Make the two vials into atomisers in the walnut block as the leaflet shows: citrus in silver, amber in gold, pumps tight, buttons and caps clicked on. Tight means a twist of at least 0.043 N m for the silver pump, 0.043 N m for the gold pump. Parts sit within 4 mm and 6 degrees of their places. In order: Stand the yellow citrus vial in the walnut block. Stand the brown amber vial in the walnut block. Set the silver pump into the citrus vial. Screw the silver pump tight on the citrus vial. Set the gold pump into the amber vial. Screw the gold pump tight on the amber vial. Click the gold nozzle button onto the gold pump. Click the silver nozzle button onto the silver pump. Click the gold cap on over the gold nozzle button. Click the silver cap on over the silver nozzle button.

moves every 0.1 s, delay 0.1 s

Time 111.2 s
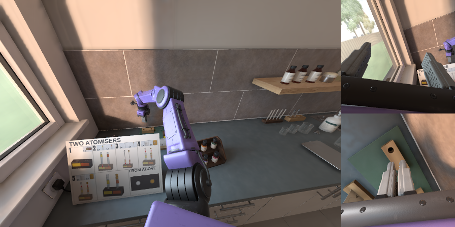C533 R454631426495598517530485594008e502548352 L418513215472477593579550536094e454576100 E425533

R575491479490535502500e524467480
R567491481491532501500e514472480
R557491485492526500500e507478483
R542494489494519500500e502485488
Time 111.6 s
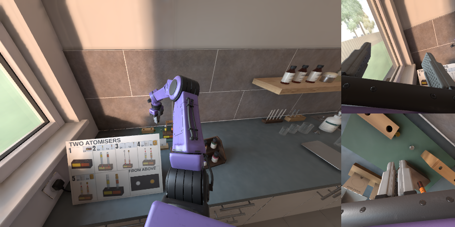C533 R481628418496600507567498574008e514535345 L418513215472477593579550536094e454576100 E425533

R528496493496513500500e499490492
R515498497
R507499499499504499500
hold
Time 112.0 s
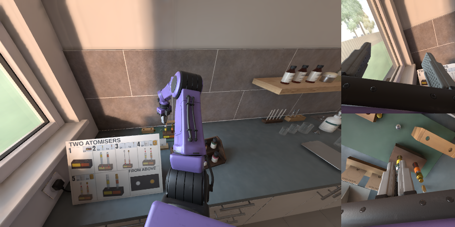C533 R490627416496600504577501563008e514533342 L418513215472478593579550536094e454576100 E425533

hold
hold
R499502498501500500500
R499504497
